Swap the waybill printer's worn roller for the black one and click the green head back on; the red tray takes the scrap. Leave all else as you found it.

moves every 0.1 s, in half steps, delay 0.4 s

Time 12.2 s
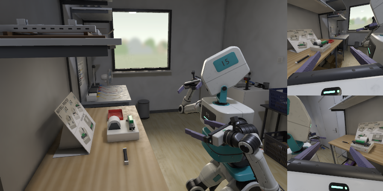C515 R578580577452512413419531549128e591643651 L565600468447510584583488554128e636660406

hold
R500496500 L500496500
R500486500e500486500 L500486500e500486500
R500472500e499474498 L500472500e501472502
R500462500e499462498 L500462500e501462502
R500454500e501452504 L500454500e499454496
R500450500e504448507 L500450500e497450492
R500454500e503454503 L500454500e499456496
R500458500e500458500 L500456500e497458499
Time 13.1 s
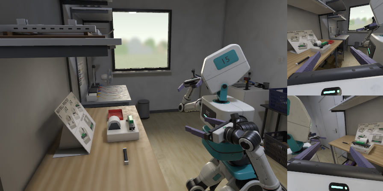C515 R578575577452511413419531549128e591640651 L565596468447510584583488554128e636656406

R500458500e500460500 L500458500e500460500
R500460500e500460500 L500460500e501460502
R500462500e497462499 L500462500e501462502
R500462500e497464499 L500464500e501464502
R500462500e500462500 L500462500e501462502
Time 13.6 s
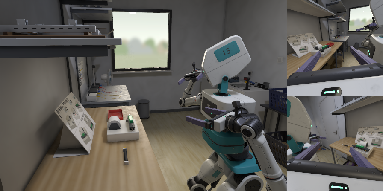C515 R578561577452512413419531549128e592624652 L565581468447510584583488554128e636641405

R500460500e500460500 L500460500e500460500
R500462500e499462498 L500462500e501462502
R500464500e499466496 L500464500e501464504
R500472500e495474491 L500472500e505470509
R500484500e496486493 L500484500e504484507
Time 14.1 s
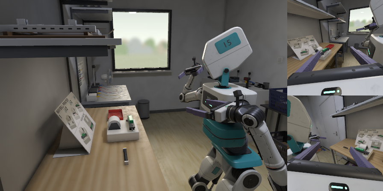C515 R578551577452512413419531549128e592616652 L565572468447510584583488554128e636632405

R500496500
hold
hold
hold
hold
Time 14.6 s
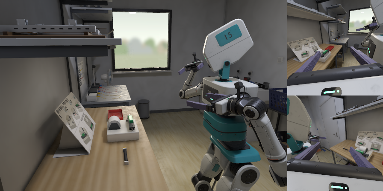C515 R578545577452511413419531549128e591608651 L565565468447510584583488554128e636624406

L500500500 B504500502
B515500508
B530500516
B543501523
B552502527
B554502529
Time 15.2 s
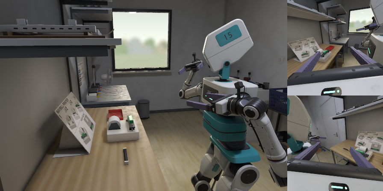C515 R576544577452511413418531549128e587608650 L564564467446510583583489555128e635624406

L499500498 B551501528
B543501523
B531500517
B516500509
hold
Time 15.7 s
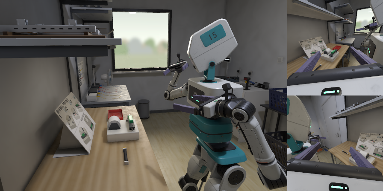C515 R543545566462512408414531540128e548608641 L542565456438510578577488563128e620624403

hold
hold
hold
hold
hold
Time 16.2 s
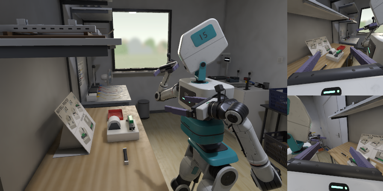C515 R534544563465511407412531537128e536608637 L537564452435510576575489565128e616624401

hold
Le488506502
Le468516506
Le456520508
Le453520509
Le451518510
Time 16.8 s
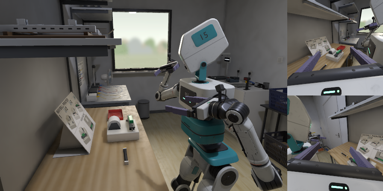C515 R534544563464512407413531537128e536608637 L536565452435510576575488566128e616624401

L497502505497500499460e458510507
L490506514495502497460e478498497
L478514530491506497460
L464524552485510494500
L455530568481512494500
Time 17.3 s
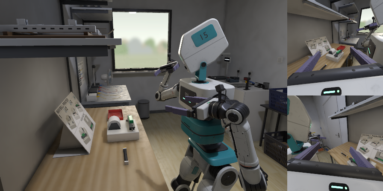C515 R534544563464512407413531537128e536608637 L536565452435510575575489566128e605629404

L449532576477512493460
L449534576477512493465
L452534571479512492500e436436466
L452532566481512494500e396466498
L449532569479512494500e380474514
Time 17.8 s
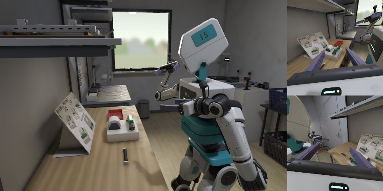C515 R534544563464512407413531537128e536608637 L527570466443523579580493560079e600622398

L449534574477512493500e376470526
L449534576477512493500
L447534576477512493500
L447536576476514491500
L447536576476514491500
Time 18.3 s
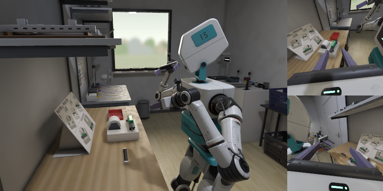C515 R533544563464512407413531538128e536608637 L512581487456546577587500549055e571605394

L447536574477512493500
L447536574477512493500
L447538574476514491500
L447538574477514493500
L447538574477514493500
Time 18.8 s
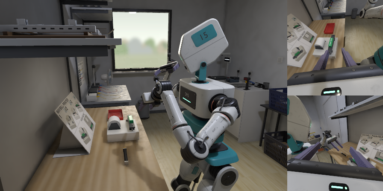C515 R533544563464512407413531538128e536608637 L498591508471566569593502537055e543596412

L449538574477512493500
L451538569477512495500
L457536561479512494500
L468528544486508496500
L482520527491504499500
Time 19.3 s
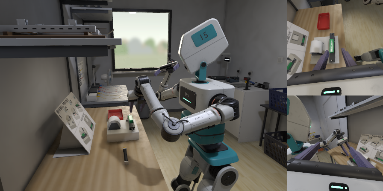C515 R534544563464512407413531538128e536608637 L485601527484581556597501525055e529588431

L491510511
L497504503500500500500
hold
L501500502
hold
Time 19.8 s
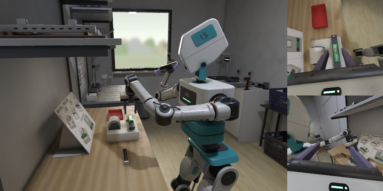C515 R534544563464512407413531537128e536608637 L476608539492589544599500517055e523579454

hold
hold
L503500501
hold
L500500500
hold
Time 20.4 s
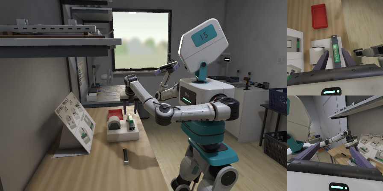C515 R534544563464512407413531537128e536608637 L476609539492589545599500517055e523579454

hold
L500508500
L500520500
L500534500
L500542500
L502536499
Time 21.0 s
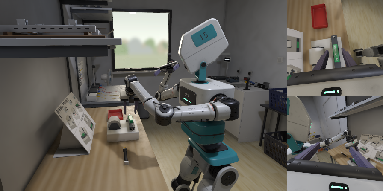C515 R534544563464512407413531537128e536608637 L476609539492589545599500517055e523579454

L502526499500500500460
L500518500500500500460
L500514500500500500460e501514504
hold
L500500500500500500462
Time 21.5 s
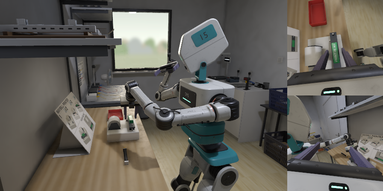C515 R533544563464512407413531537128e536608637 L477618539492589545599500517055e523584452

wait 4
L498492501
L498484501
L498472501
L500472500
L500470500
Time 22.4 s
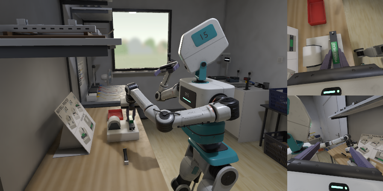C515 R534544563464512407413531537128e536608637 L477620539492589545599500517025e524587452

L500472500
L500480500
hold
hold
hold
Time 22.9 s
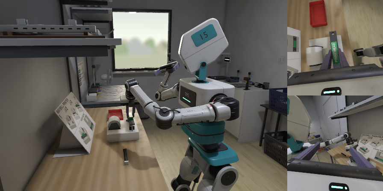C515 R533544563464512407413531537128e536608637 L476614539492589545599500517025e523583453

R492510496504498501460 L502496487500498500500
R484522490509494503460 L504490467500492500500
R469538483518490504460 L507490439499484498500
R456552476525488506500 L509492413499480498500
R449560473528486508460 L509494398499476498500
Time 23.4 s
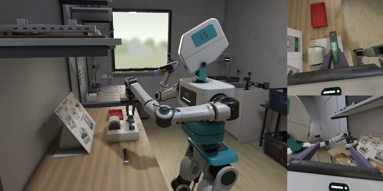C515 R533545562465513407412530537128e536608637 L476611538492589545598500518025e523581453

R447566473530486507460 L510496391499474498500
R445568474532484508460 L512498391499474498500e534518419
R445566474532484508469 L512498391497474497500
R446566476530486509500 L510498389497474497500
R446566476530486509500 L510500389499474498500
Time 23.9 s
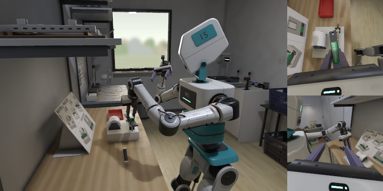C515 R522558557475530408407518532073e535611634 L478609518484589542594500535025e526583437

R444566476532486508500 L510502389499474498500
R444566476533486510500 L512500389497474499500
R444566478531486511500e469468495 L512500391497476499500
R443566479530486509500e454480475 L510502391499474498500
R443566479530486509500e448490463 L510502389499474498500
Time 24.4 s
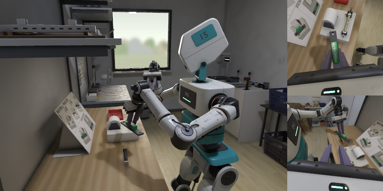C515 R508577550486555417402504519031e534607636 L481609487475590536582499557025e538587415

R443566479530484509500e448492456 L510502389497474499500
R444564478530484509500e455484464 L512502391497474499500
R445564480531486511500e459480465 L512502391499474498500
R446564484531486511500e461480464 L512502395499476498500
R453558484528486510500e465484465 L510502404497478499500
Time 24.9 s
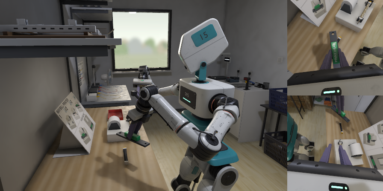C515 R491597543493578437400492501031e521599630 L484610453467590527563499578025e558588396

R465544490519492506500e477486474 L508500428497482499500
R479528494512496504500e491492490 L504500454498488501500
R491512499506498504500 L502500480
hold
R500500500 L500500500499500498500
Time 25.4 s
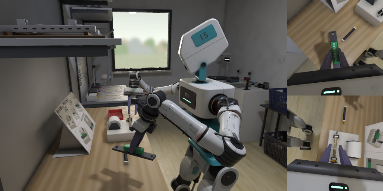C515 R478614538495591459402487484031e511595621 L487610426463591519545499589025e572586388

hold
hold
R500510500
R500522500
R498536501
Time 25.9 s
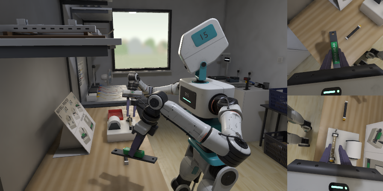C515 R477615538494592461402486483031e511594620 L487610424463591518543500590025e573586388

R498546501
R500542500
R500532500500500500468
R500522500
R500514500
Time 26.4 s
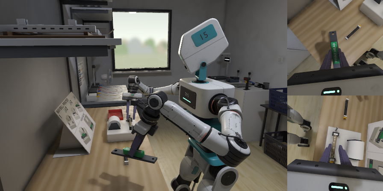C515 R477621538494592461402486483031e512596621 L487610424463591518543500590025e573586388

hold
hold
hold
R500490500
R498474501
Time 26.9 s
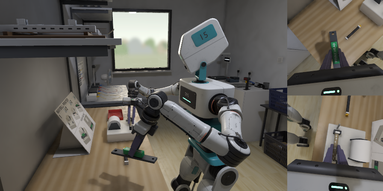C515 R477628538494592461402486483016e515599623 L487610424463591518543500590025e573586388

R499454503500504500500
R496440506498506501500
R486430521499510503500
R478426541501512502500e496452514
R466442564501512502500e513452534
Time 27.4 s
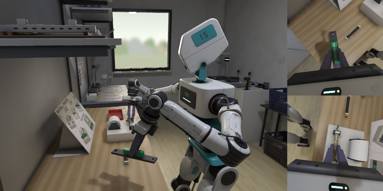C515 R476624538494592461402487483016e514598622 L487610424463591518543500590025e573586388

R457464581499514503500
R452484590499514504500
R450500592501514504500
R450514592501514504500
R452522592501514504500
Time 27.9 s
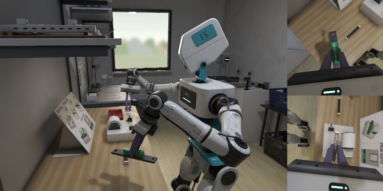C515 R470607549488592462401485493016e513588625 L487610424463591518543500590025e573586388

R454528589501514504500
R453532587501514502500
R453536587501514502500
R455538587501514504500
R457544586501514504500
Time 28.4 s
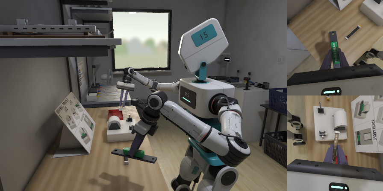C515 R457610575481591463402482507016e523586636 L487610424463591518543500590025e573586388

R457548581501514504500
R459550575501514504500
R465548566501514504500
R477540545503510501500
R487528525503506501500
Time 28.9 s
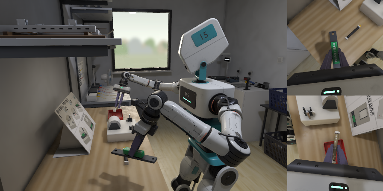C515 R445621599474591466404480519016e529586640 L487610424463591518543500590025e573586388

R495514510
hold
hold
R499500498
R499502498
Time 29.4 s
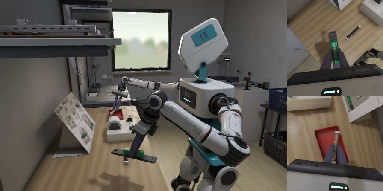C515 R438632612470590470406478527016e531588641 L487610424463591518543500590025e573586388

R501512497
R501524497
R503536495
R503542495
R503534497
R502520499501498502517
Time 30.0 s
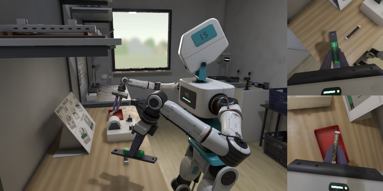C515 R438633612470590470406478528016e531588641 L487610424463591518543500590025e573586388

R500508500
R500500500500500500500
hold
R500500500
hold
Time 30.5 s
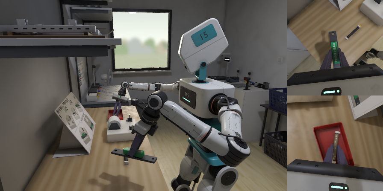C515 R438642611469590470406477527016e533590642 L487610424463591518543500590025e573586388

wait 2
R500484500
R499468498500500500511
R501454491
R506446479499498498500
R513446451499494496500
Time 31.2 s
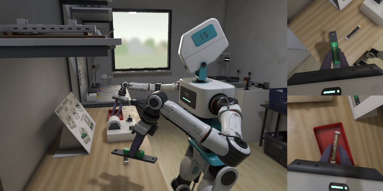C515 R438641611469590470406477527033e533590642 L487610424463591518543500590025e573586388

R520450426499492496500
R523454410501492496500
R525458403501492496500
R526464399498490494500
R526468399498490494500
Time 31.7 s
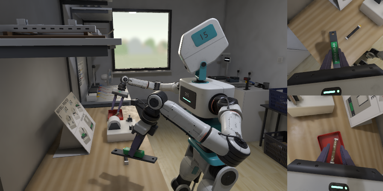C515 R441627601472591468405479524044e529588640 L487610424463591518543500590025e573586388

R525470397499490496500
R527472396499492496500
R527476396500492494500
R526478394498490494500
R526480394499490496500
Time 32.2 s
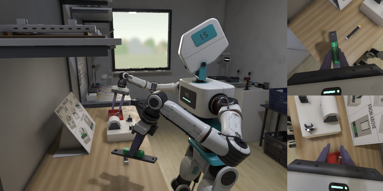C515 R447617576478592466403483516044e521589634 L487610424463591518543500590025e573586388

R527480396499492496500
R526484394498492494500
R526488394498492494500
R526490394499490496500
R526492394499490496500
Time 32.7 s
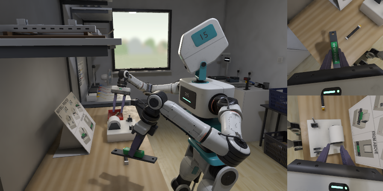C515 R454611546485592465401487508044e509588619 L487610424463591518543500590025e573586388

R528496394499492496500
R528502394499492496500
R526506394499492496500
R526510394499492496500
R526518394499492496500
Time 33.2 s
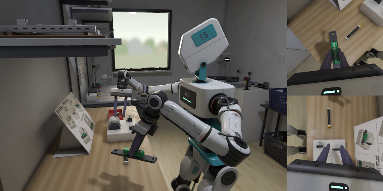C515 R462608514493593463400492499044e498585594 L487610424463591518543500590025e573586388

R525526397497492497500
R525542403497492497500
R524556412499490496500
R517572431499490496500
R512578452497494497500
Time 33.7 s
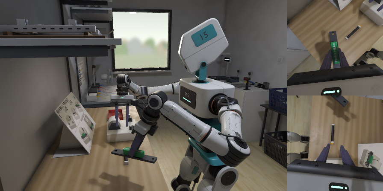C515 R469611487500593463400496492044e495584576 L487610424463591518543500590025e573586388

R506564475497496499500
R503542491498496501500
R501522497
hold
hold
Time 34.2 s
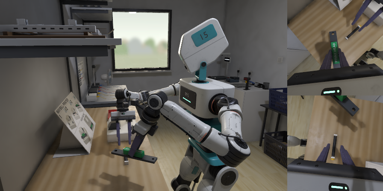C515 R474629468506592462401500484044e498589559 L487610424463591518543500590025e573586388

hold
R501514502
R501532502e504522499
R501544502
R503544501499500498460
R501534502499500498460
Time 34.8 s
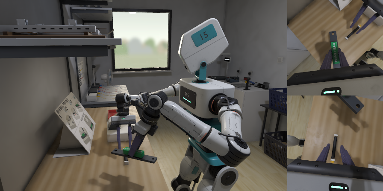C515 R474633467506592462401500483044e499592559 L487610424463591518543500590025e573586388

R500520500500500500460
R500508500
R500502500500500500460
hold
hold
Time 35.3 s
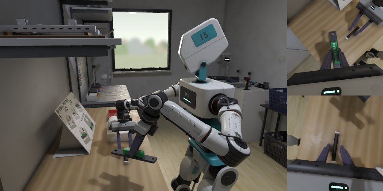C515 R474643468507592462401501483044e500598560 L487610424463591518543500590025e573586388

hold
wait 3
R501486502
R501468508
R501446529
R502434552
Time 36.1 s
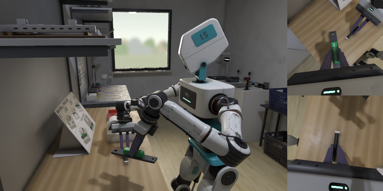C515 R474644468507592462401500483015e500598560 L487610424463591518543500590025e573586388

R501432573
R504436587502500499500
R504444596
R503450598e499492572
R503454600e505498572
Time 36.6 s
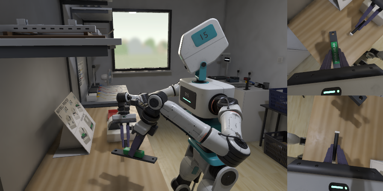C515 R474630479506592462401500483015e497593570 L487610424463591518543500590025e573586388

R505460604e507488580
R503466606e514476592
R503472606e520476592
R504482608
R503498604
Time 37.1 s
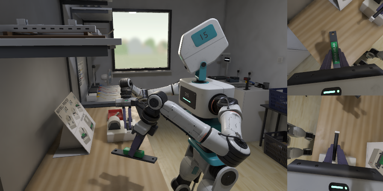C515 R475617503506592462401499484015e497592586 L487610424463591518543500590025e573586388

R503518585
R502536563
R501540535
R501534515
R501520504
